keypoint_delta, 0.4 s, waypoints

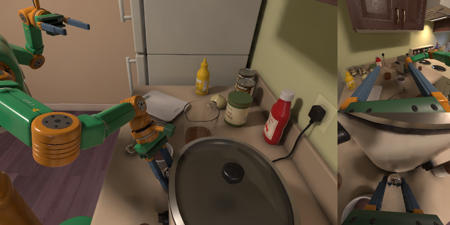R 2 492 355, 40 87 -29, -57 -1 -82, 37. L -299 172 684, 87 7 -49, -49 -5 -87, 80. Camera 544, 0 59 81, 100 0 0

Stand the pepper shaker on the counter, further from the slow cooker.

R443477509470500457508500520 L500500500500500499500500499
